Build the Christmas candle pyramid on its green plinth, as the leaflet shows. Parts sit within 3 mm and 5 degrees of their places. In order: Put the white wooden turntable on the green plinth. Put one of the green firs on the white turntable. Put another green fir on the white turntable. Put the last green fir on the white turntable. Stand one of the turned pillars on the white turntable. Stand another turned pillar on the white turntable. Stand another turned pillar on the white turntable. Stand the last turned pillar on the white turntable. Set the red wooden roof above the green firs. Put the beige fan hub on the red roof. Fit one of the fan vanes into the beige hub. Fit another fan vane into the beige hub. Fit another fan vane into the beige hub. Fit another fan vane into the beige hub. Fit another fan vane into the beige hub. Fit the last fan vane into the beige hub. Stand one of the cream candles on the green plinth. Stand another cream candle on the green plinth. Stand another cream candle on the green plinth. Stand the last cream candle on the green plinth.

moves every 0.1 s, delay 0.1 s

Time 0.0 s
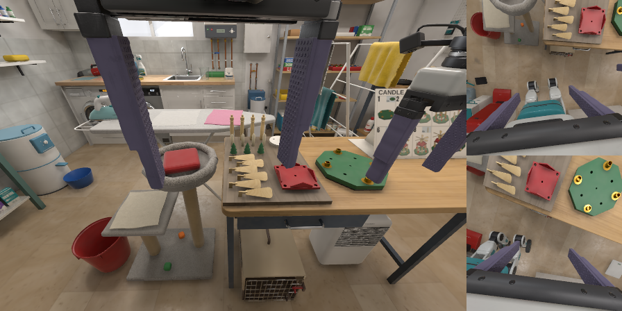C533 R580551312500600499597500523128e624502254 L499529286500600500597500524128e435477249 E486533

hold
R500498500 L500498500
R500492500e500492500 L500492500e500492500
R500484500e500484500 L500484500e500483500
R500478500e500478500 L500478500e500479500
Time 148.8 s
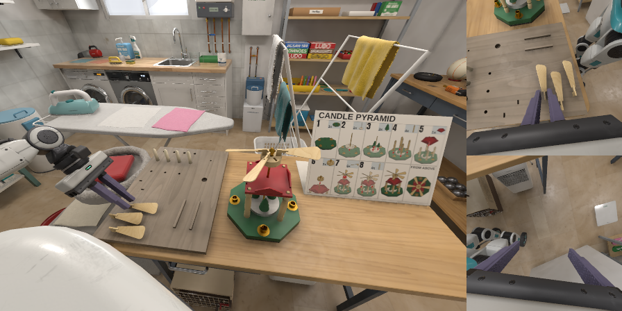C539 R618598200499600500585501448128e592512133 L417619332548588494488500401017e372559262 E531539

hold
L500500500500500500483
hold
hold
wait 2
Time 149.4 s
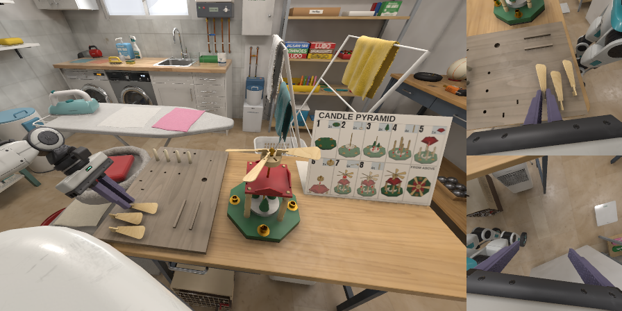C539 R618598200499600500585501448128e592512133 L417619332548588494489500401003e372559262 E531539

hold
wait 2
L500491500
L502480501
L509469506e501498511
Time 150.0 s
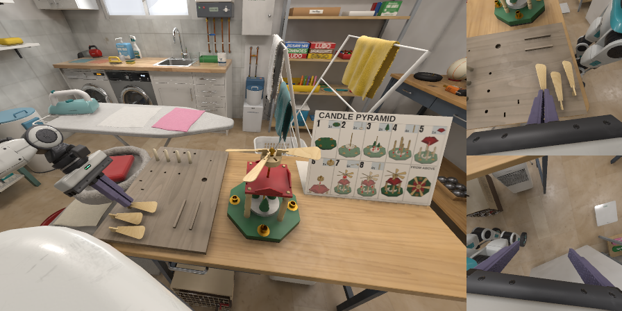C539 R618598200499600500585501448128e592512133 L417616332548588495489500401003e372559261 E531539

L519463512
L530462518499497500500
L539463521498494500500
L545465522497489499500
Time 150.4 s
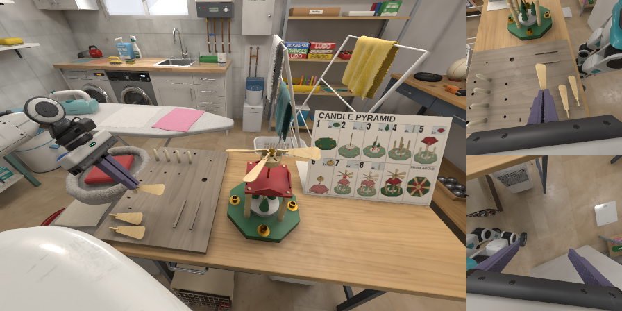C539 R618598200499600500585501448128e592512133 L427601338547588495492499400003e372556269 E531539

L548468522497485498500
L549470520496483498500
L551471518495481498500
L552472516495479497500
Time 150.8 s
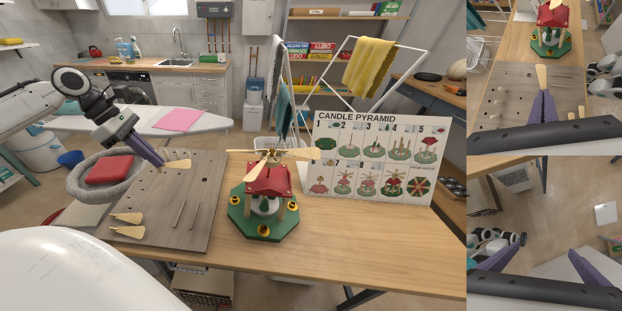C539 R618598200499600500585501448128e592512133 L448587347549587501514493401003e375548284 E531539

L553473514496479496500
L554474511496479496500
L555475509496478496500
L555475506497478496500
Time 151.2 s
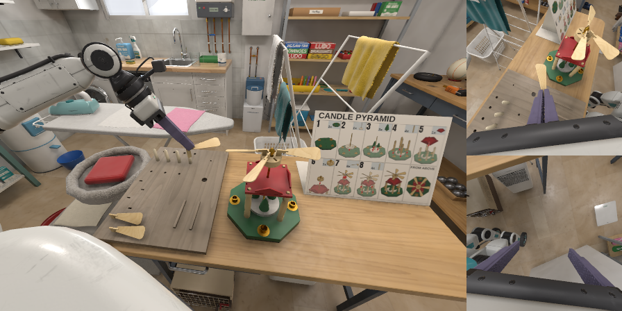C539 R618598200499600500585501448128e592512133 L472575353551586511544485412003e382540297 E531539

L555476502497479495500e524476526
L556477498497481495500e527471525
L556478494498482495500
L555480489498483495500
